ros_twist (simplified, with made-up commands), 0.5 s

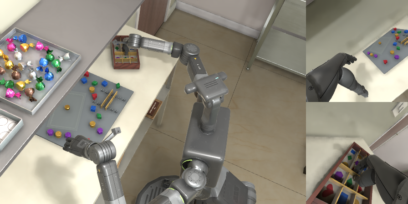R 550 -589 39, 4 -3 -100, 40 -92 4, 0, tips 15 39 124, 23 53 125, 6 52 125, -10 43 56, -22 42 51. L 495 238 267, 6 -17 -98, -94 33 -11, 96, tips 15 12 123, 21 -106 124, 4 -106 125, -13 -107 122, -28 -104 102. Base. Camera 217 907 1495, 5 -63 -77, -96 -24 13

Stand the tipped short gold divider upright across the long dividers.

right_twist: {linear: {x: 0.001, y: 0.001, z: -0.012}, angular: {x: 0.00, y: 0.00, z: 0.00}}
right_gripper: {position: 0.000}
right_thumb: {thumb_x: 0.000, thumb_y: 0.000, thumb_z: 0.000}
right_index: {index_x: 0.000, index_y: 0.000, index_z: 0.000}
right_middle: {middle_x: 0.000, middle_y: 0.000, middle_z: 0.000}
right_ring: {ring_x: 0.000, ring_y: 0.000, ring_z: 0.000}
right_little: {little_x: 0.000, little_y: 0.000, little_z: 0.000}
left_twist: {linear: {x: 0.000, y: 0.000, z: 0.000}, angular: {x: 0.00, y: 0.00, z: 0.00}}
left_gripper: {position: 0.096}
left_thumb: {thumb_x: 0.000, thumb_y: 0.000, thumb_z: 0.000}
left_index: {index_x: 0.000, index_y: 0.000, index_z: 0.000}
left_middle: {middle_x: 0.000, middle_y: 0.000, middle_z: 0.000}
left_ring: {ring_x: 0.000, ring_y: 0.000, ring_z: 0.000}
left_little: {little_x: 0.000, little_y: 0.000, little_z: 0.000}
cmd_vel: {linear: {x: 0.000, y: 0.000}, angular: {z: 0.000}}
